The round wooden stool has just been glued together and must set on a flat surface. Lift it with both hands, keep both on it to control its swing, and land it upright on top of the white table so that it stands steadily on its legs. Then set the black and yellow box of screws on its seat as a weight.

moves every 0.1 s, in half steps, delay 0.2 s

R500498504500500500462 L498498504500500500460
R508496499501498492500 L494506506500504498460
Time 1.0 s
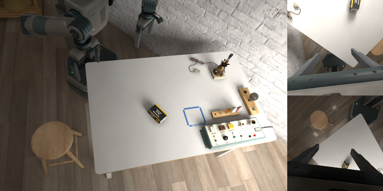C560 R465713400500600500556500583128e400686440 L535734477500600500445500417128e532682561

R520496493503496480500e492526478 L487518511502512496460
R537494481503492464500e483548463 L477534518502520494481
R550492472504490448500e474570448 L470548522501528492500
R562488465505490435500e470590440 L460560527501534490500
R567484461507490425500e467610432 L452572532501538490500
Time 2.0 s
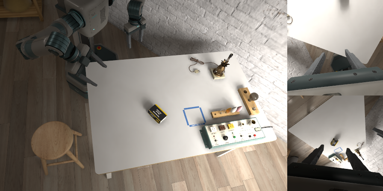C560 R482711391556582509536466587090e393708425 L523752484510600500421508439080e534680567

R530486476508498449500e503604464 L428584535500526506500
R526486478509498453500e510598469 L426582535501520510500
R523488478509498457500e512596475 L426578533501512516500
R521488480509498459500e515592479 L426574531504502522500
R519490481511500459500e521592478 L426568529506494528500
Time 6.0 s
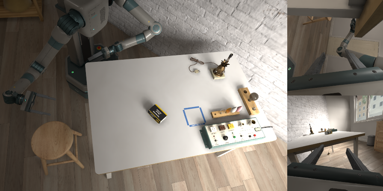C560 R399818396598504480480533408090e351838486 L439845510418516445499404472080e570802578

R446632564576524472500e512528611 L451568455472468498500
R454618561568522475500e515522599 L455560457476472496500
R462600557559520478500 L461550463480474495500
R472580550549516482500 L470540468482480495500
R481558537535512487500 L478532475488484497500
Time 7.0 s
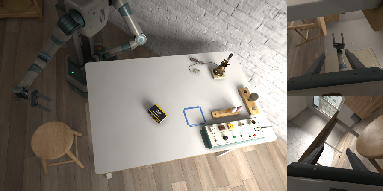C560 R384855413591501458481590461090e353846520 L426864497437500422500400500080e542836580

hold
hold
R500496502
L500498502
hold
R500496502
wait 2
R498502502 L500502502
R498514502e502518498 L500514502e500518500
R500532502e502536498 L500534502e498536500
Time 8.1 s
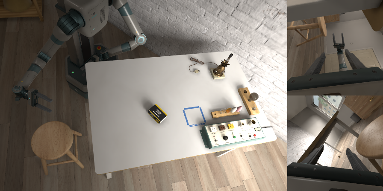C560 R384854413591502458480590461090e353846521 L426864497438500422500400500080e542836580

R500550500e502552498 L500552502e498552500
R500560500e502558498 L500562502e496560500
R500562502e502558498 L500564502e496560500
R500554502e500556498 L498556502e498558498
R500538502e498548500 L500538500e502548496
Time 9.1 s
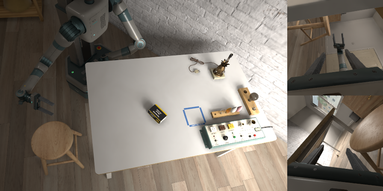C560 R384869413591502458480590461090e353861521 L426878497438500422500400500080e542851580

R492520501510504495500
R482542497519508491500
R473570494529512484500
R467584488537514479500
R469594484540516475500
R472594476540518475500
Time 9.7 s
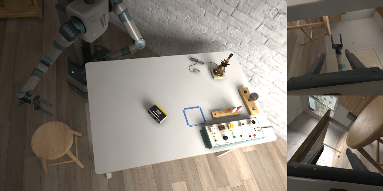C560 R381876413589501454484594471090e354861521 L426878497438500422500400500080e542851580

R487586459536520477500
R506572439531520480500
R535548423521516486500e543524451
R556526416512512493500
R570508417504508500500
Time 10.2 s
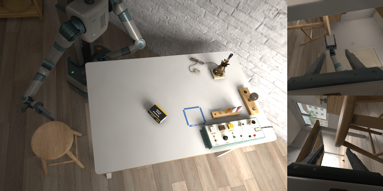C560 R378893405583499444499600497090e357863515 L426878497438500422500400500080e542851580

R575500424500506502500
R566498441
R553498456
R532498474
R517496487
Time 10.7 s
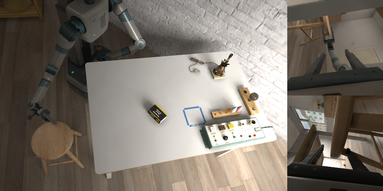C560 R392896390580500440500600500090e365867506 L426878497438500422500400500080e542851580

hold
hold
hold
hold
R500498502500500500460
R500498502500500500460
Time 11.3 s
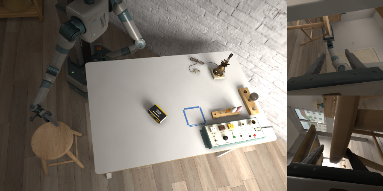C560 R395895388580500440500600500090e367868504 L426878497438500422500400500080e542851580

R500498502500500500460
R500496502500500500460
R498496500500500500460
R500496500500500500469
hold
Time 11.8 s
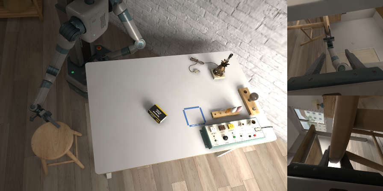C560 R395896388580500440500600500031e367868504 L426878497438500422500400500080e542851580

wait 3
R503482508500502500500
R509472519500504500500
R521470543500508500500e519516575
R531468570500512500500
R533470596500510500500
R530474614498508500500
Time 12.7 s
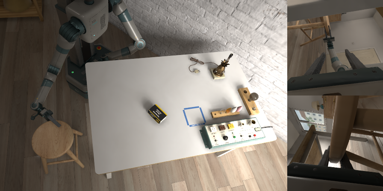C560 R396896389579500438500600500031e368869508 L426879497438500422500400499080e542851580

R523478627496500498500
R516478633496496498500e519492619
R504476634496492498500e508484610
R496478635496488498500e501478600
R484474636496486498500e492472589
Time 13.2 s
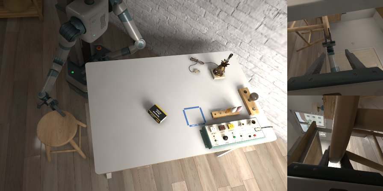C560 R401894413576501435500600502031e374871533 L426878497438500422500400500080e542851580

R478474634494484498500e486470579
R469476633494484498500
R463480631492484499500
R457484629490484497500
R451484626490482497500
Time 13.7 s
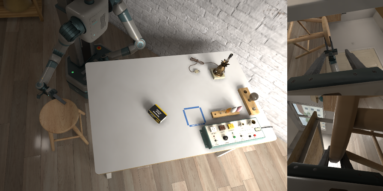C560 R397893440582503443499600504031e371865552 L426878497438500422500400500080e542851580

R447484624492482495500
R443482622492480495500e468466530
R440484621492480495500e468466526
R438484617492482495500e465468521
R438484609492484495500e465468517
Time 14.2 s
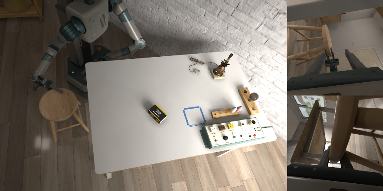C560 R387893464589502455499600502031e364857562 L426878497438500422500400500080e542851580

R441486600494486496500e469472512
R448488586494488496500e472480504
R457494571494490494500e476486498
R470502552494492494500e479492489
R480508535e479494485
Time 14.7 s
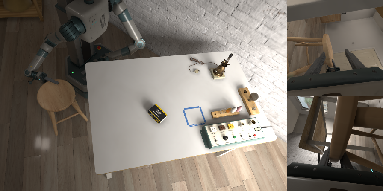C560 R376893484594503466498600502031e357850566 L426878497438500422500400500080e542851580

R489504521
hold
hold
hold
hold
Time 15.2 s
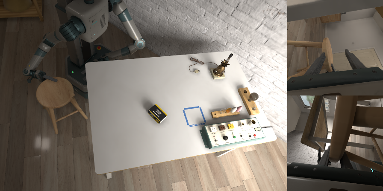C560 R372895490595500468500600500031e354848565 L425878497437500422500400500080e542851580

R500490502498500500500
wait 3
R500498502500500500540
R500498502500500500540
R500502500500500502540
R502504500500500500511
hold
hold
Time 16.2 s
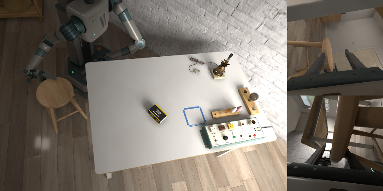C560 R372895490595500468500600500080e354848565 L426878497438500422500400500080e542851580

Le497508512
Le491524539
Le481542568
Le472552584
Le464554591
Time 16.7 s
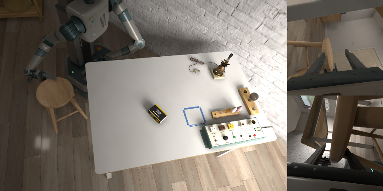C560 R372895490595500468500600500080e354848564 L426878497438500422500400500080e542852582

Le458552589
Le452550588
Le446548584
Le443544578
Le443538570
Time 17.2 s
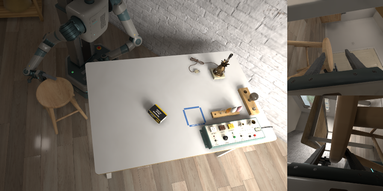C560 R372895490595500468500600500080e354848564 L425878497437500422500400500080e535862598

R488500503 L496502500498498500500
R465500509 L490512501
R434500509500504500500 L480524499
R404500505500512500500 L472534498500496500500e451520512
R385498492502522500500 L464542497500496500500
